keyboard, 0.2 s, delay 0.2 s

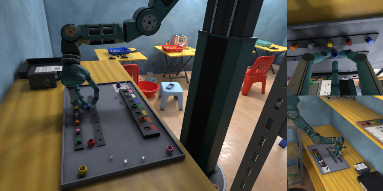R -195 358 607, 26 96 7, 25 -14 96, 28, tips 0 -23 153, 19 11 152, -19 11 152. Base. Camera 394, 2 46 89, 100 -5 0

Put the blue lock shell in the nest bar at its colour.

> f1
